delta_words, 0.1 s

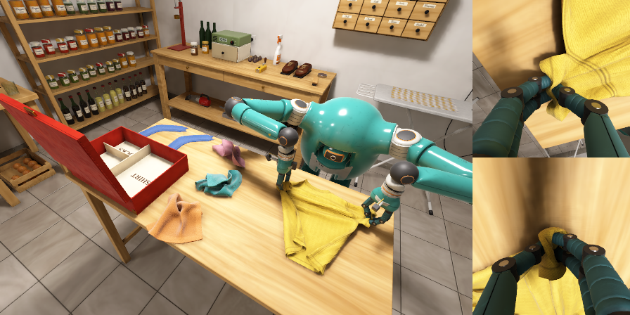R 229 674 660, 8 100 -4, 52 0 86, 1, tips 0 -12 147, 12 6 147, -12 6 148. L 538 675 501, 0 100 0, -56 0 83, 0, tips 0 8 146, 12 -4 148, -12 -4 147. Base. Camera 714, 3 63 78, 100 -5 0

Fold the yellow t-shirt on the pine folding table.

R down 1 away 1 tipnear 2 tipright 4 close 1t500531481i500476487m500475486 L right 1 down 1 tipaway 0t500472483i500525486m500521488
